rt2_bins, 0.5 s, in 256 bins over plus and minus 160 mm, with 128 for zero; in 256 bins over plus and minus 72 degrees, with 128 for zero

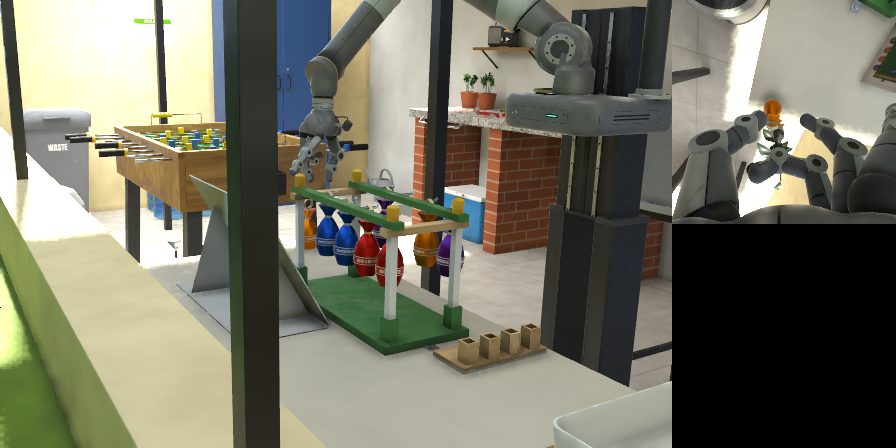R 487 -438 225, 7 4 -100, 95 32 8, 44, tips 0 -35 176, 30 126 155, 0 32 178, -30 -25 119. Base. Camera 1332 1336 551, -44 -87 -23, -89 45 1

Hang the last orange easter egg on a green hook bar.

0 131 80 99 128 128 121 182 128 128 128 128 128 128 128 128 128 128 128 128 128 128 128
